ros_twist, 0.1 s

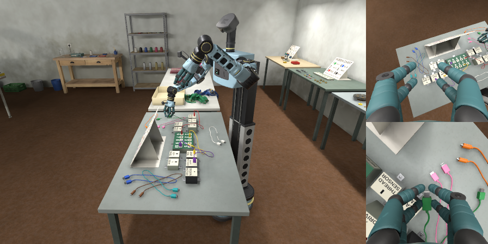R 430 -319 119, 24 9 -97, 33 -94 0, 5, tips 19 -11 131, 19 10 131, -19 15 132, -19 -16 132. L 574 362 594, 39 -40 -83, -71 -70 0, 40, tips 19 28 131, 19 -28 131, -19 -28 131, -19 28 131. Base. Camera 977 1372 888, -34 -84 -43, -92 38 -2

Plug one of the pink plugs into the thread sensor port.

right_twist: {linear: {x: 0.099, y: 0.085, z: -0.136}, angular: {x: 0.00, y: 0.00, z: 0.00}}
right_gripper: {position: 0.005}
right_thumb: {thumb_x: 0.000, thumb_y: 0.000, thumb_z: 0.000}
right_index: {index_x: 0.000, index_y: 0.000, index_z: 0.000}
right_middle: {middle_x: 0.000, middle_y: -0.010, middle_z: 0.000}
right_ring: {ring_x: 0.000, ring_y: 0.010, ring_z: 0.000}
left_twist: {linear: {x: 0.003, y: 0.002, z: -0.002}, angular: {x: 0.00, y: 0.00, z: 0.00}}
left_gripper: {position: 0.040}
left_thumb: {thumb_x: 0.000, thumb_y: 0.000, thumb_z: 0.000}
left_index: {index_x: 0.000, index_y: 0.000, index_z: 0.000}
left_middle: {middle_x: 0.000, middle_y: 0.000, middle_z: 0.000}
left_ring: {ring_x: 0.000, ring_y: 0.000, ring_z: 0.000}
cmd_vel: {linear: {x: 0.000, y: 0.000}, angular: {z: 0.00}}
